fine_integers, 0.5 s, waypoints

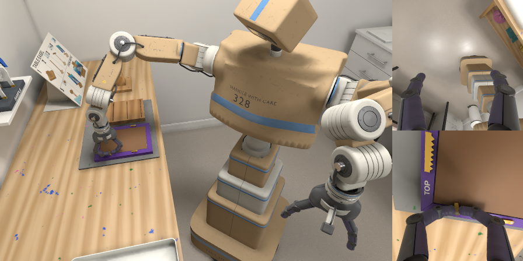R 386 -521 23, 0 0 -100, -79 61 0, 4, tips 0 -12 129, 0 9 130. L 454 279 283, 0 0 -100, 0 -100 0, 126, tips 0 75 146, 0 -74 147. Base. Camera 847 189 857, -63 -38 -67, -51 86 0
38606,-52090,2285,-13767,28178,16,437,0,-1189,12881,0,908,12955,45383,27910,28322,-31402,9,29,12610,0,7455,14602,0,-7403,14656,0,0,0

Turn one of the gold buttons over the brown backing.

38317,-51887,2213,-8125,30287,15,0,0,-1261,12891,0,786,12960,45377,27909,28329,-31398,11,15,12610,0,7455,14602,0,-7403,14656,-2,-2,-2
